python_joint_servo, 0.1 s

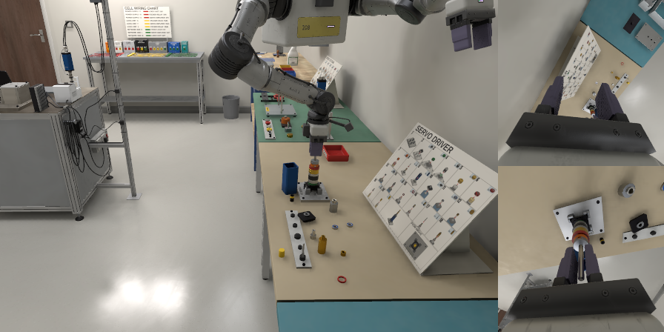R joints 62 47 -109 116 53 -66 24, 353 -204 164, 0 0 -100, 83 -55 0, 16. L joints 86 -13 -54 35 44 -90 32, 713 -75 538, 36 -3 -93, -13 -99 -2, 55. Torso joints 586. Base. Camera 1199 -976 633, -78 47 -42, 51 86 0
right.servo_j([1.088, 0.814, -1.900, 2.027, 0.918, -1.158, 0.426])
right.gripper.move(0.016)
left.servo_j([1.507, -0.235, -0.935, 0.612, 0.765, -1.574, 0.565])
left.gripper.move(0.055)
torso.move(0.586)
base.move(0.000, 0.000, 0.000)

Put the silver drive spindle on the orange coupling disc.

right.gripper.move(0.022)
